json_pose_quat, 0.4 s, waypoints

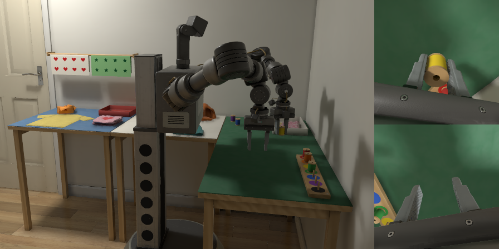R 384 -324 911, 0 0 -100, -100 0 0, 51. L 523 79 869, 1 0 -100, 94 35 1, 31. Base. Camera 289 -1643 1332, -13 96 -25, 99 14 1
{"right": {"position": [0.384, -0.324, 0.911], "rotation": [0.000, -0.706, 0.708, -0.003], "gripper": 0.051}, "left": {"position": [0.523, 0.079, 0.869], "rotation": [0.003, 0.570, 0.822, 0.003], "gripper": 0.031}, "base": [0.000, 0.000, 0.000]}

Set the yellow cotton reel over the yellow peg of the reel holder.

{"right": {"position": [0.390, -0.324, 0.908], "rotation": [-0.002, -0.706, 0.708, -0.001]}, "left": {"position": [0.528, 0.079, 0.865], "rotation": [0.000, 0.569, 0.822, 0.001], "gripper": 0.022}, "base": [-0.007, 0.000, -0.041]}
